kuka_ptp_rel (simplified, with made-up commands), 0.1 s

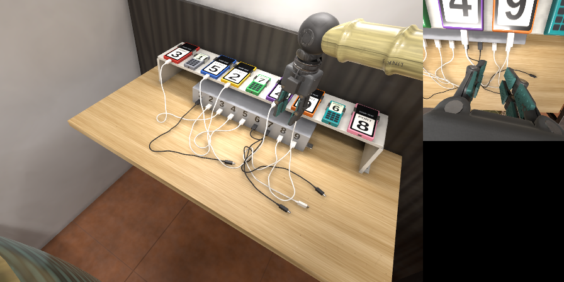R joints 120 56 57 106 103 78 -99, 717 -332 982, 0 0 -100, -59 -80 0, 40. Torso joints 614. Camera 145 -172 1427, 68 7 -73, 16 -98 6

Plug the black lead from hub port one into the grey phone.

PTP_REL {A1 -0.12, A2 -1.13, A3 0.19, A4 2.13, A5 -0.14, A6 -0.75, A7 10.89}
